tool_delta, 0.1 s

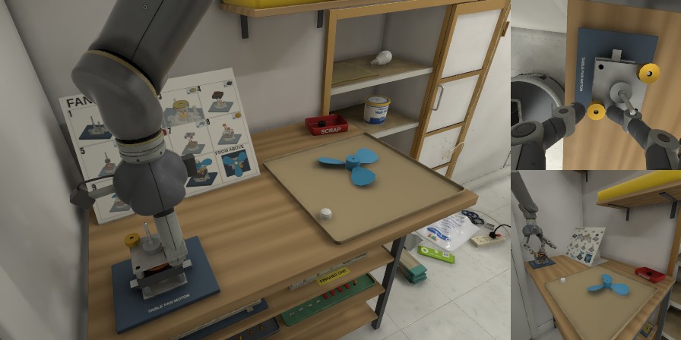R -161 376 362, 0 100 0, -46 0 89, 28, tips 0 -27 176, 30 123 159, 0 24 178, -30 123 158. Base. Camera 488, -3 55 84, 100 5 0

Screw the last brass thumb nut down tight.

R499500500500500501501t500500500i500502499m500500500r500501499 B500500500
